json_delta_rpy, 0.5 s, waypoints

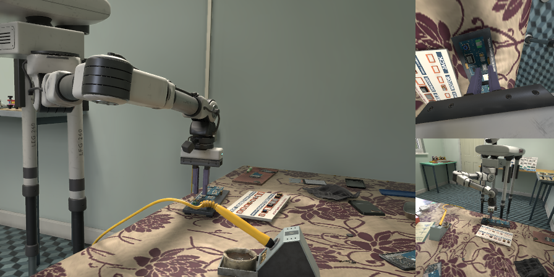R 559 249 54, -1 0 -100, -92 -39 1, 15. Base. Camera 1211 -631 332, -58 81 -12, 81 59 4

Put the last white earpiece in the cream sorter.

{"arm": {"position": {"x": 0.5, "y": -1.7, "z": -12.2}, "rotation": {"roll": -0.7, "pitch": 0.6, "yaw": -0.5}}, "base": {"forward": 0.0, "left": 0.2, "turn_left": 0.0}}
